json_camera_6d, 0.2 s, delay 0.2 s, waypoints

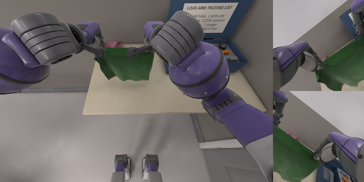R 44 -167 397, -3 14 99, -7 -99 14, 0, tips 18 41 125, 22 55 127, 4 48 125, -13 47 122. L -136 -166 395, 2 14 99, -6 99 -14, 0, tips 17 -39 125, 21 -54 127, 4 -52 126, -12 -47 122. Base. Head 0 60. Camera 1285, 0 -50 -87
{"right": {"position": [0.044, -0.167, 0.397], "rotation": [-0.997, 0.064, -0.038, -0.069, -0.988, 0.137], "gripper": 0.000, "thumb": [0.018, 0.041, 0.125], "index": [0.022, 0.055, 0.127], "middle": [0.004, 0.048, 0.125], "ring": [-0.013, 0.047, 0.122]}, "left": {"position": [-0.136, -0.166, 0.395], "rotation": [0.998, 0.054, -0.029, -0.057, 0.989, -0.139], "gripper": 0.000, "thumb": [0.017, -0.039, 0.125], "index": [0.021, -0.054, 0.127], "middle": [0.004, -0.052, 0.126], "ring": [-0.012, -0.047, 0.122]}, "base": [0.000, 0.000, 0.000], "head": [-0.001, 1.049]}

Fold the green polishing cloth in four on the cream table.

{"right": {"position": [0.044, -0.164, 0.405], "rotation": [-0.997, 0.064, -0.038, -0.068, -0.988, 0.137], "gripper": 0.000, "thumb": [0.017, 0.060, 0.117], "index": [0.020, 0.040, 0.122], "middle": [0.004, 0.044, 0.123], "ring": [-0.013, 0.047, 0.122]}, "left": {"position": [-0.134, -0.163, 0.404], "rotation": [0.998, 0.054, -0.028, -0.057, 0.989, -0.139], "gripper": 0.000, "thumb": [0.017, -0.061, 0.117], "index": [0.020, -0.039, 0.121], "middle": [0.005, -0.045, 0.123], "ring": [-0.012, -0.047, 0.122]}, "base": [0.000, 0.000, 0.000], "head": [-0.005, 1.048]}
